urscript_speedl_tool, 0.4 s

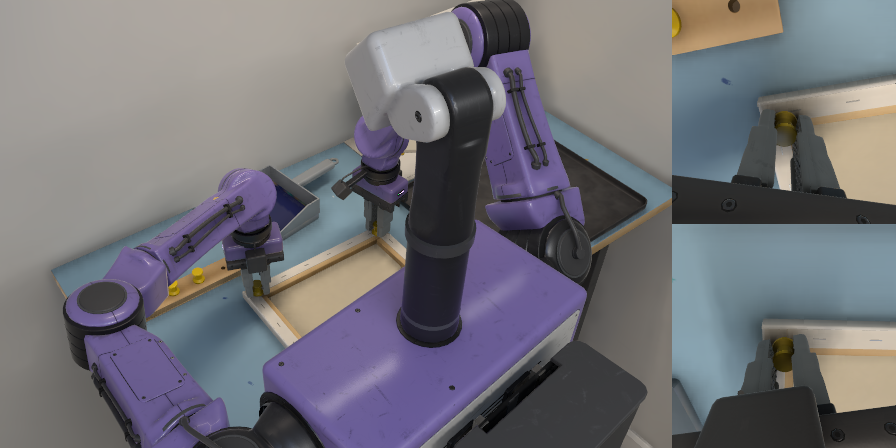R 74 966 1051, 0 100 0, 74 0 -68, 18. L -142 966 897, 0 100 0, 97 0 25, 18. Base. Camera 1005, 0 68 74, 100 1 0

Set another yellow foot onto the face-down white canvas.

speedl(in_tool([0.000, 0.000, 0.000, 0.00, 0.00, 0.00]), a=5) # right
rq_move(254) # right
speedl(in_tool([0.000, 0.002, -0.002, 0.00, 0.00, 0.01]), a=5) # left
rq_move(255) # left
set_base([0.000, 0.000, 0.000])
